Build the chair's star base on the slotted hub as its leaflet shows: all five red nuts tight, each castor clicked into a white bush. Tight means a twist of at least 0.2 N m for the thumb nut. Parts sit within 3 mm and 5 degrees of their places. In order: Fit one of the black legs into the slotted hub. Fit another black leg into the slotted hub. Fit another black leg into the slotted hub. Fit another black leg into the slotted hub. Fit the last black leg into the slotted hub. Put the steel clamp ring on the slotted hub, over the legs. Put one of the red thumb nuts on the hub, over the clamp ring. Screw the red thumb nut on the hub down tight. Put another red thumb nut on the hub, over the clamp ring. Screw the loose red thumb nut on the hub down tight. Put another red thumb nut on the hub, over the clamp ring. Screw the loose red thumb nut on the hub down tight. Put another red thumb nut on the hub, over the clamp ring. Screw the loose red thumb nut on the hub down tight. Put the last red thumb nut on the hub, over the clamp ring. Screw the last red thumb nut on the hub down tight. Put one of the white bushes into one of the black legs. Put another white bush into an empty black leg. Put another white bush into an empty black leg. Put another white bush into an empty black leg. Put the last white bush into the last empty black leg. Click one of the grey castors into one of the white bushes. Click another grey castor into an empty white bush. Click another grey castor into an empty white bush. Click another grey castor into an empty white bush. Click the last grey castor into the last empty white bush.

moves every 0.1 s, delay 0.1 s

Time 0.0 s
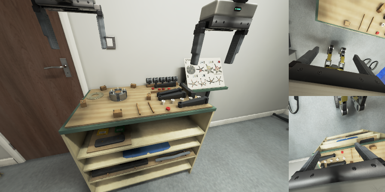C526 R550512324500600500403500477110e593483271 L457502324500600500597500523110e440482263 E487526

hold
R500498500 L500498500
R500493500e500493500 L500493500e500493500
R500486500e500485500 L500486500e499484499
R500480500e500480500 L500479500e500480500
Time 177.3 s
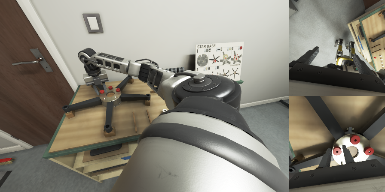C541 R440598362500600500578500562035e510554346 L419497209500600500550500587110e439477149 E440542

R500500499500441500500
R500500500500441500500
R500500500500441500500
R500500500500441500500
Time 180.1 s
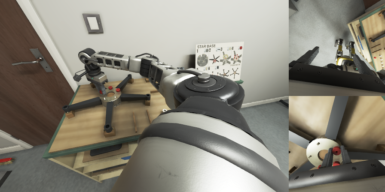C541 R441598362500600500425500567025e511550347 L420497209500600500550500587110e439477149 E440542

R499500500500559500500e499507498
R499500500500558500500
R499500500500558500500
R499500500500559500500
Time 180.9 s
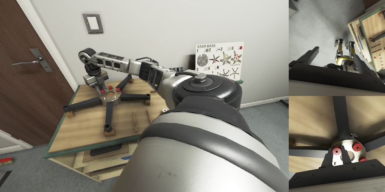C541 R441597361500600500580500559025e510554346 L419497209500600500550500587110e439476149 E440542

R499500501500559500500
R499500501500559500500
R500500501500559500500
R500500501500559499500
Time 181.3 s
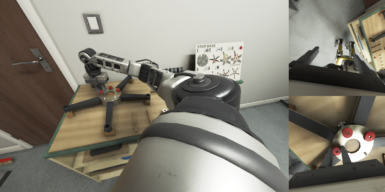C541 R440597361500600500599500486025e509556346 L419497209500600500550500587110e439476149 E440542

R500500501500559499500e496509495
R500500501500555500500
R500500501500534500500
R500500500500508500510
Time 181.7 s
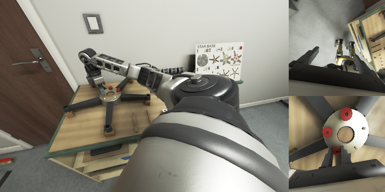C541 R440598361500600500553500415025e508559344 L419497209500600500550500587110e439476149 E440542

R500499500500478500500
R500499500500453500500
R500500500500442500500
R500500500500441500500
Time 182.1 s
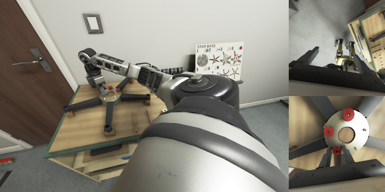C541 R440597361500600500580500440035e509558345 L419497209500600500550500587110e439477149 E440542

R500500500500441500500
R500500500500441500500
R500500500500441500500
R500500500500441500500
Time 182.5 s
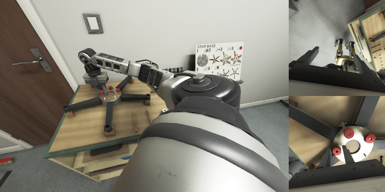C541 R440598361500600500599500514035e509555346 L419497209500600500550500587110e439477149 E440542

R500500500500441500500
R500499500500441500500
R500500500500441500500
R500500500499441500500
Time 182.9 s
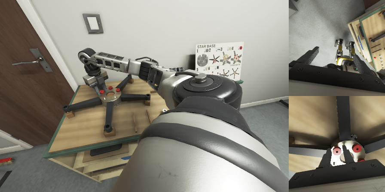C541 R440597362501600500541500591035e510552347 L419497209500600500550500587110e439477149 E440542

R500500500499441500500
R500500500500441500500
R500500500500441501500
R500500500500441501500
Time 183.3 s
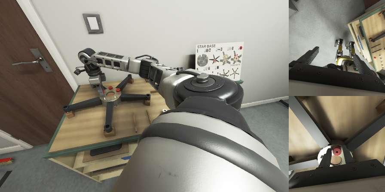C541 R440598361501600500465500594035e510551347 L419497209500600500550500587110e439477149 E440542

R500500500500441500500
R500500500500440500500
R500500500500441500500
R500500500500441500500
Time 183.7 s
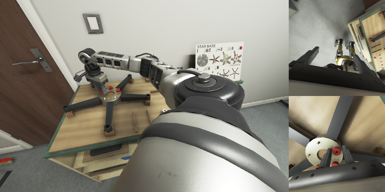C541 R440598362500600500402500520035e511549348 L419497209500600500550500587110e439477149 E440542

R500500500500441500500
R500500500500441500500
R500499500500441500500
R500500500500445500500
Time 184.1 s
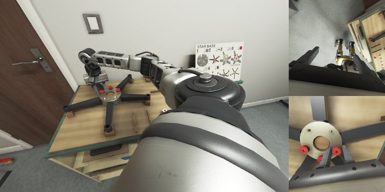C541 R440598361500600500423500436035e511547348 L419497209500600500550500587110e439477149 E440542

R500500500500466500500
R500500501500488500500
hold
hold
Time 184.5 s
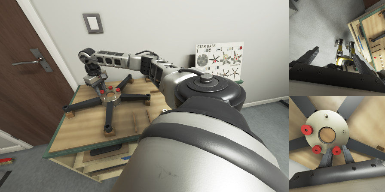C541 R440597362500600500456500410035e511547348 L419497209500600500550500587110e439477149 E440542

R500500499500525499465
R500500499500550499500
R500501500500559500500
R500501500500559500500
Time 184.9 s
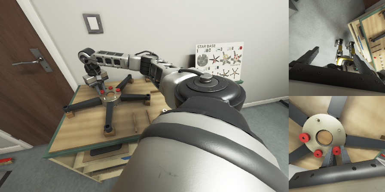C541 R440597362500600500419500441023e511548348 L419497209500600500550500587110e439477149 E440542

R500501500500559500500
R500501500500559500500
R500501499500559500500
R500501499500559500500e499506499
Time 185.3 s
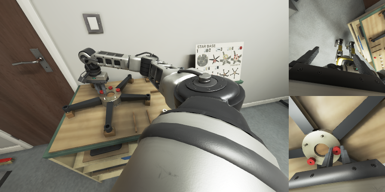C541 R440597362500600500401500515023e511549348 L419497209500600500550500587110e439477149 E440542

R500501500500559500500
R499501500500559500500
R499501500500559500500
R499501500500559500500
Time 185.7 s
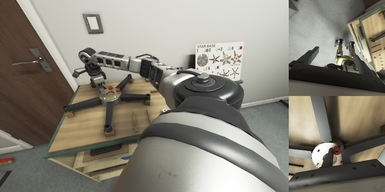C541 R441597362500600500450500586023e511551347 L420497209500600500550500587110e439476149 E440542

R499501500500559499500
R499501500500560499500
R499501500500560500500
R499501500500559500500
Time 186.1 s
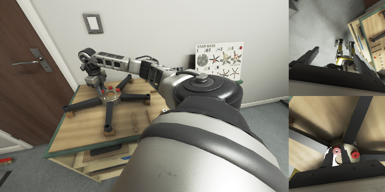C541 R440597362500600500536500593023e510552347 L419497209500600500550500587110e439476149 E440542

R499501500500559500500
R499501501500559500500e497508497
R499501501500559500500
R500501501500559500500
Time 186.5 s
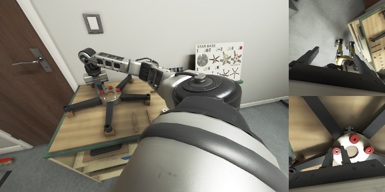C541 R440597361500600500598500519023e509556346 L419497209500600500550500587110e439476149 E440542

R500501501500559500500
R500501501500560500500
R500501501500560500500
R500501501500555499500
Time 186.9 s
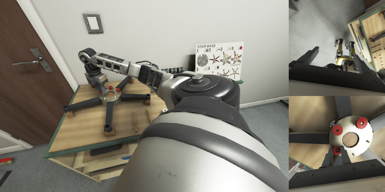C541 R440597361500600500576500435023e509558345 L419497209500600500550500587110e439476149 E440542

R500501501500534499500
R500500500500508500512
R500500500500477500500
R500500500500453499500
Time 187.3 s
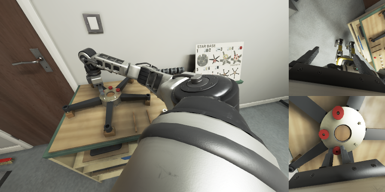C541 R440597362500600500550500413035e509558345 L419497209500600500550500587110e439476149 E440542

R501499500500443499500
R500499500500441500500
R500500500500441501500
R500500500500441500500
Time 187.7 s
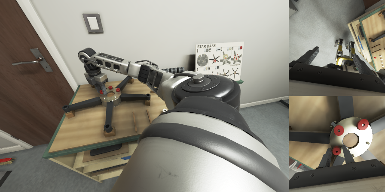C541 R440597361501600500595499470035e509556345 L419497209500600500550500587110e439476149 E440542

R500500500500441500500
R500500500500441500500
R500499500500441500500
R500500500500440500500
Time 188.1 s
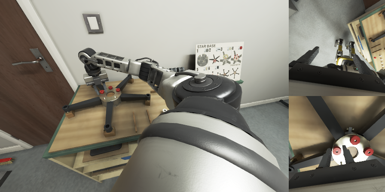C541 R440597361500600500583500555035e510553346 L419497209500600500550500587110e439476149 E440542

R500500500499441500500
R500500501499441500500
R500500501500441500500
R500500500500441500500
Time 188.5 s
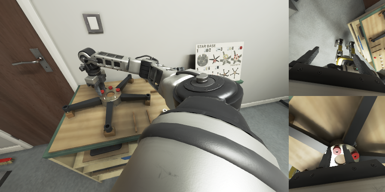C541 R440597362500600500509500600035e510551347 L419497209500600500550500587110e439476149 E440542

R500500500500441500500
R500500500500441500500
R500500500499441500500
R500500500499441500500
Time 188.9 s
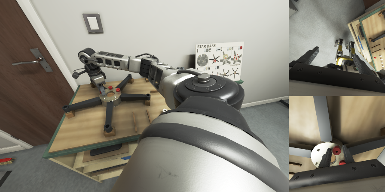C541 R440597362501600500420500561035e511549348 L419497209500600500550500587110e439476149 E440542

R500500500500441501500
R500500499500441501500
R500500500500441500500
R500500500500441500500
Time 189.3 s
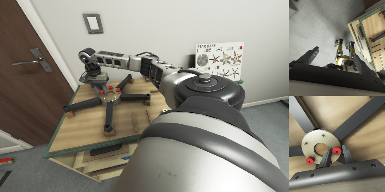C541 R440597361500600500401500487035e511548348 L420497209500600500550500587110e439476149 E440542

R500500500500441500500
R500500500500445500500
R500500500500465500500
hold
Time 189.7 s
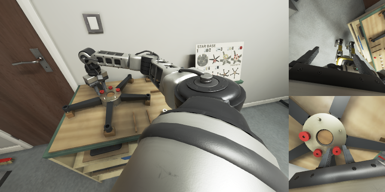C541 R440597361500600500452500412035e511547348 L419497209500600500550500587110e439476149 E440542

hold
R500500500500500500500
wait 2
R500500500500525500465
R500500500500550500500
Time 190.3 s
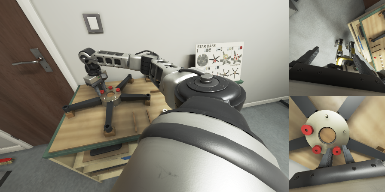C541 R440597361500600500452500412030e511547348 L419497209500600500550500587110e439476149 E440542

R500500500500558499500
R500500500500559499500
R500500500500560500500
R500500500500559500500
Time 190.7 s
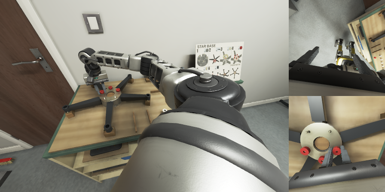C541 R440597361500600500405500470024e511548348 L419497209500600500550500587110e439476149 E440542

R500500500500559500500e499508498
R500500500500559500500
R500500500500559499500
R500500500500559499500
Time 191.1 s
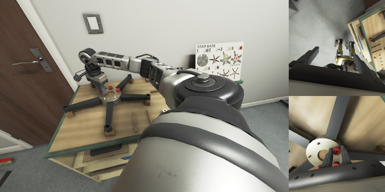C541 R440598361500600500417500556024e511551347 L419497209500600500550500587110e439476149 E440542

R500500500500559500500
R500500500500559500500
R500500500500560500500
R500500500500560500500
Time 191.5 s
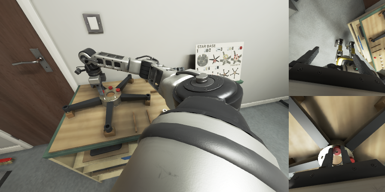C541 R440598361500600500492500600024e510552347 L419497209500600500550500587110e439476149 E440542

R500500500500559500500
R500500500500559500500
R500500500500559500500
R500500500500559499500
